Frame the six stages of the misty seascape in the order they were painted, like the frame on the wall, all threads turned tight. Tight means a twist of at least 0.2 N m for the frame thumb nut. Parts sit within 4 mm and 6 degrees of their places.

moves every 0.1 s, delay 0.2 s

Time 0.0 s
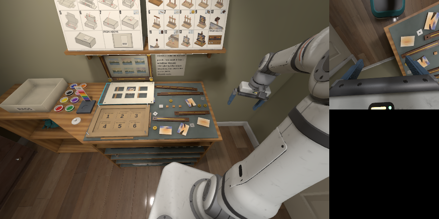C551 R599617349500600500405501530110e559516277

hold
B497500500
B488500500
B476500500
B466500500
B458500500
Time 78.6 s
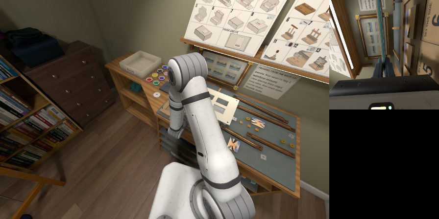C551 R551646380557505582497600496006e519551327

R527502532496500503500
R527502532496501503500
R526503532495501503500
R524503530496500502500
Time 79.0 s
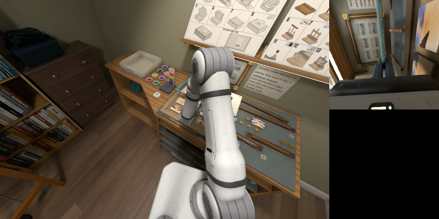C551 R565647395556515581491599488006e535548328

R522503527497500502500
R517504523
R513505519
R511506516501500499500
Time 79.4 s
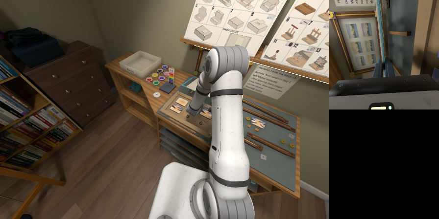C551 R576649408555525579485597480006e545548329

R510506516
R511505515
R510505514
R507505510
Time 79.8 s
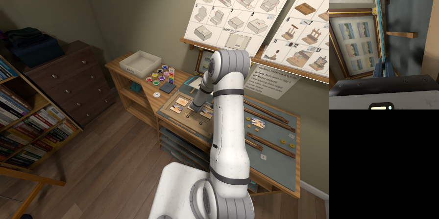C551 R582652416555526579485597479006e548552333

R504504506
R501502502
R500500500
hold
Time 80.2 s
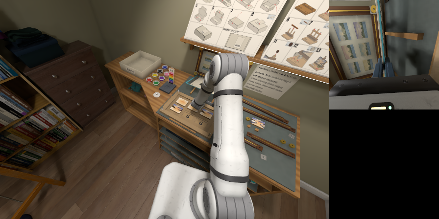C551 R585655421555526579485597479006e551556335

hold
R500498500502500499518
hold
hold
R500499499
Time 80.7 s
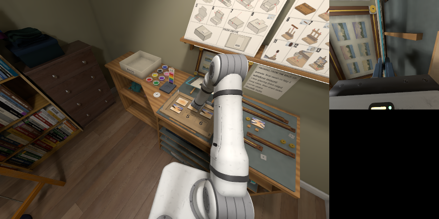C551 R585656421555526579485597479006e551556336

hold
hold
R499501499498500501500
R499504499494500504500
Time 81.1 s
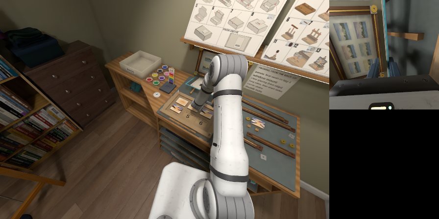C551 R586655421556524579486597480024e551557336

R500506499492500506500
R500507499490500507500
R499509498488500508500
R498509497488500508500
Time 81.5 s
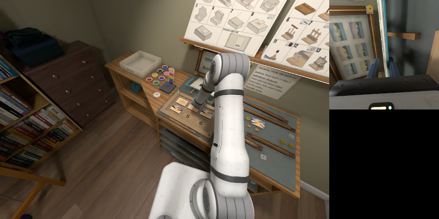C551 R585657421554533577481594473024e551555335

R498509496488500508500
R497509495488500508500
R497509494488500508500
R496511493489500508500
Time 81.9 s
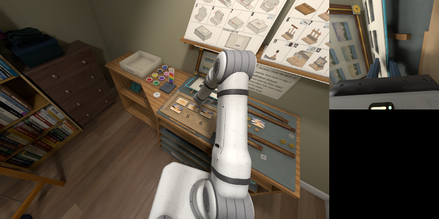C551 R585661420549552570470585457024e552551332

R495510494491500507500
R496508496495500504500
R496505495
R495503493
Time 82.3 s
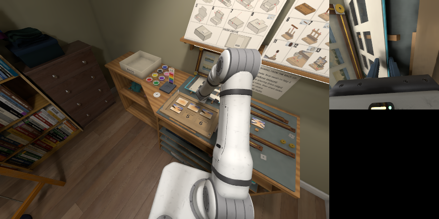C551 R583666417542568560461573444024e554550330

R495501492
R496500493
R496496494
R495489493
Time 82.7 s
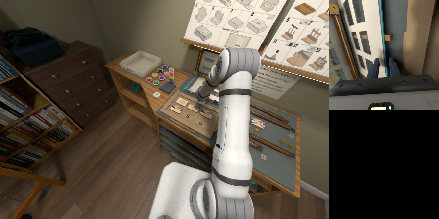C551 R582668415542569559460572443024e553549330

R496482493498500501500
R497479494495500503500
R499481496492501505500
R501486498491501506500
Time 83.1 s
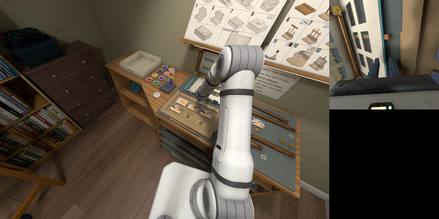C551 R580663412541570558460571443024e552545327

R505490496492502507540
R513495487493506508540
R521500474495512508540
R530504460496519509538
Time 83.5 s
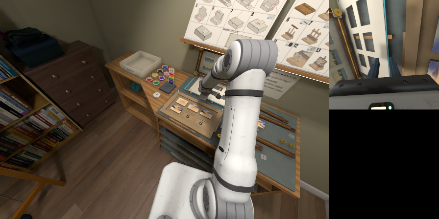C551 R580657410536580548453560435025e553540321

R535507448496523510500
R535508442496525511500
R532508439496527511500
R527507437496528511500
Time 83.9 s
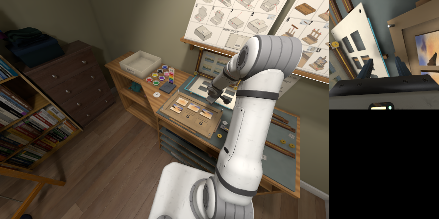C551 R592659394534588533430547447061e560536316

R521506435496529512500
R516505434497530512500
R511504433497532512500
R505504432497533513500
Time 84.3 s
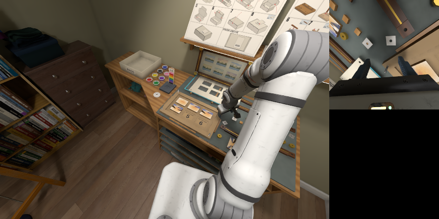C551 R604662366528595515407531480072e568531307

R499503434498533513500
R494502438499533513500
R491500448499529511500
R493500465499521508500
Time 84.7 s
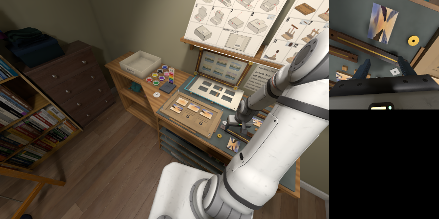C551 R606664337513599503404512527072e573526295

R495500481499512505500
R498500492
hold
hold
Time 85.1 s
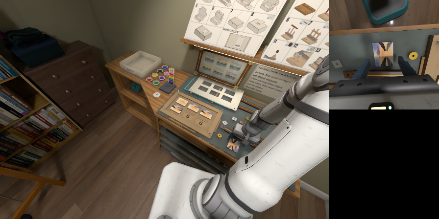C551 R603664321500600500417500556072e575523287

hold
R500505500
R500510500
R500513500
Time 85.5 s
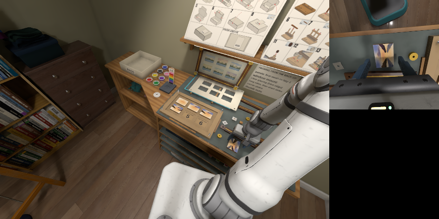C551 R603664320500600500418500557072e575523287

R500514500
R500513500
R500510500
R500505500
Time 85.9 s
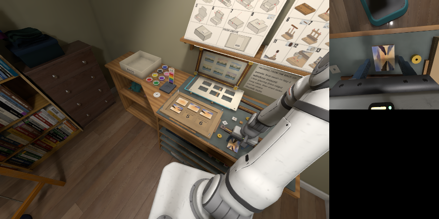C551 R603669320500600500418500557072e579526291

R500501500
hold
R500500500500501500477
R500500500
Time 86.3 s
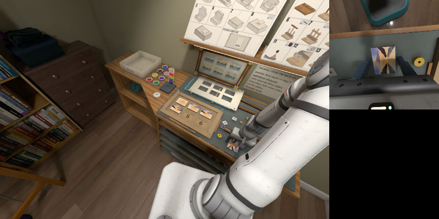C551 R603672320500600500418500557072e580528293

hold
hold
hold
hold
